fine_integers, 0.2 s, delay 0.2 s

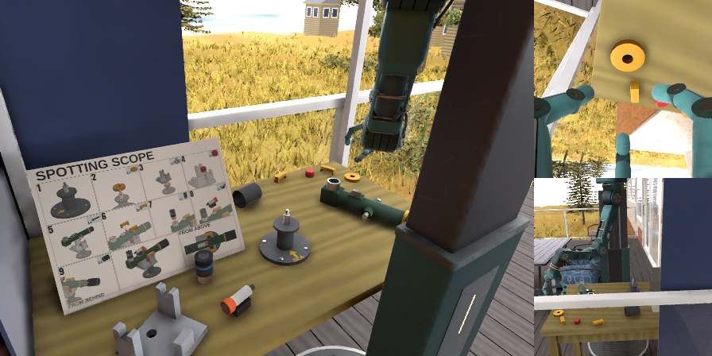R 438 -340 115, 46 10 -88, 17 96 20, 75, tips 0 -46 152, 40 23 153, -40 23 153. Base. Camera -353 573 589, 74 -49 -46, -54 -84 4
43795,-33956,11527,2976,26565,2190,7518,0,-4565,15223,3985,2301,15267,-3984,2300,15267,0,0,0

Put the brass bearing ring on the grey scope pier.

43857,-33554,10333,-783,28367,1535,7540,0,-4573,15220,4010,2327,15271,-4010,2326,15271,-19,0,-1
